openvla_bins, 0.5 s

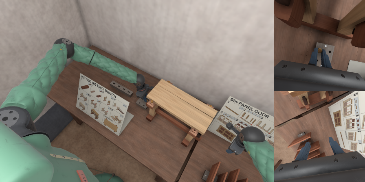R 499 288 897, 10 46 88, 70 -66 27, 63. L 73 65 1322, 29 67 68, -56 69 -45, 13. Base. Camera 1193, -1 -55 -83

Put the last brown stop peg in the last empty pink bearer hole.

128 128 128 128 128 128 145 128 88 69 127 124 124 1 128 128 128
